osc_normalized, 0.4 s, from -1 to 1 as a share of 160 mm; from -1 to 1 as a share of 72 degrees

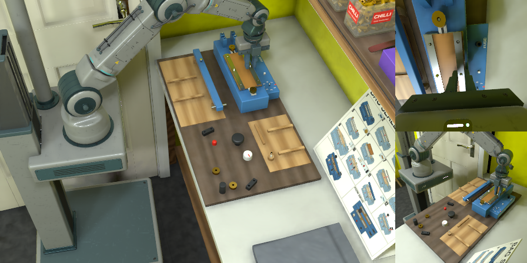R 642 178 102, 0 0 -100, 99 10 0, 16. Camera 217 -1179 1383, 11 64 -76, 98 -17 0

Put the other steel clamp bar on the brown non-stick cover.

[-0.004, 0.000, -0.024, 0.000, 0.000, 0.000, 1.00]
